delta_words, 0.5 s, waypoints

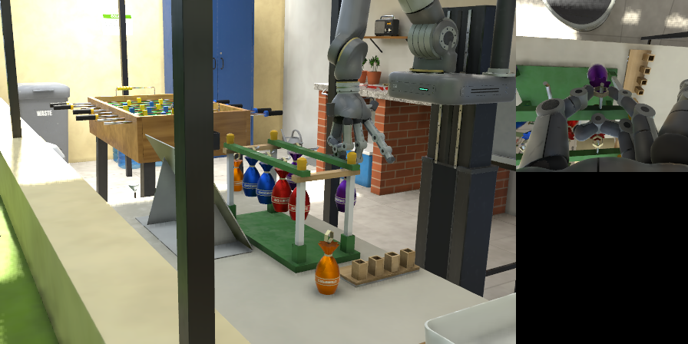R 242 306 1439, 4 100 -7, 49 -8 -87, 20, tips 0 -25 176, 30 126 155, 0 19 180, -30 -25 119. Base. Camera 551, 0 23 97, 100 -1 0

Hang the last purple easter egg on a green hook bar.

R right 1 tipaway 0 open 22t500485499i500500500m500507499r500500501
